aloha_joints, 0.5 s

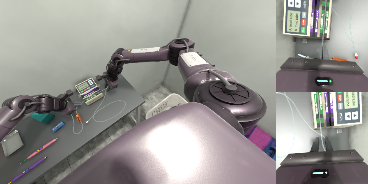R joints 71 43 -90 84 -50 -4 -146, 575 -129 45, 24 38 -89, 97 0 26, 20. L joints 62 36 -76 82 -55 -11 -149, 574 73 47, 24 -41 -88, -96 0 -26, 2. Torso joints 769. Base. Camera 112 -45 646, 43 -33 -84, -61 -79 0
[1.079, 0.632, -1.332, 1.440, -0.966, -0.198, -2.599, 0.02, 1.239, 0.744, -1.566, 1.474, -0.880, -0.067, -2.557, 0.18, 0.769, 0.000, 0.000, 0.000]

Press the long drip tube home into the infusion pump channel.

[1.080, 0.633, -1.334, 1.438, -0.969, -0.203, -2.598, 0.00, 1.249, 0.763, -1.491, 1.567, -0.946, -0.081, -2.326, 0.18, 0.769, 0.000, 0.000, 0.001]
